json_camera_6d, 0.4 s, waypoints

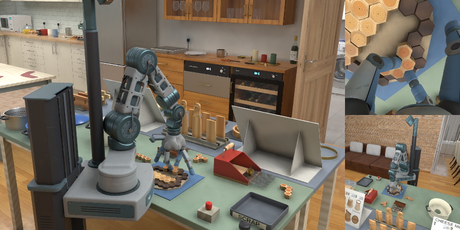R 5 232 1644, -1 95 31, 62 -24 75, 13, tips 0 -16 158, 103 0 153, 0 16 158, -103 0 154. Base. Camera 765, 0 -95 -31
{"arm": {"position": [0.005, 0.232, 1.644], "rotation": [-0.786, -0.196, 0.587, 0.618, -0.235, 0.750], "gripper": 0.013, "thumb": [0.000, -0.016, 0.158], "index": [0.103, 0.000, 0.153], "middle": [0.000, 0.016, 0.158], "ring": [-0.103, 0.000, 0.154]}, "base": [0.000, 0.000, 0.000]}

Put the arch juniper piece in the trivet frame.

{"arm": {"position": [0.005, 0.232, 1.644], "rotation": [-0.786, -0.195, 0.587, 0.618, -0.236, 0.750], "gripper": 0.026, "thumb": [0.000, -0.023, 0.157], "index": [0.113, 0.000, 0.147], "middle": [0.000, 0.023, 0.157], "ring": [-0.113, 0.000, 0.148]}, "base": [0.000, 0.000, 0.001]}
